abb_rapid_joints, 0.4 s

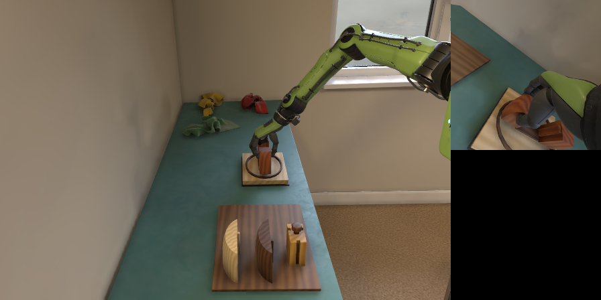R joints -54 101 79 4 108, 419 -605 891, 0 -1 -100, 99 -16 1, 38, tips 15 19 125, 23 72 125, 6 72 125, -10 43 56. Torso joints 750. Base. Camera 696 648 1547, -9 -89 -44, -99 12 -4
MoveAbsJ [-54.4,101.1,79.5,3.5,107.9], vmax, fine, tool0;
g_MoveTo 38.3;
Set_thumb [15.4,18.5,124.5];
Set_index [23.5,71.8,125.3];
Set_middle [6.3,71.8,125.3];
Set_ring [-9.9,42.7,55.6];
Set_torso [750.2];
Set_base [0.0,0.0,0.0];

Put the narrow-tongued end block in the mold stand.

MoveAbsJ [-54.2,101.1,79.2,3.9,107.8], vmax, fine, tool0;
g_MoveTo 23.7;
Set_thumb [17.2,45.0,118.3];
Set_index [22.6,58.8,122.2];
Set_middle [5.4,59.0,120.3];
Set_torso [734.6];
Set_base [-0.1,0.0,0.0];
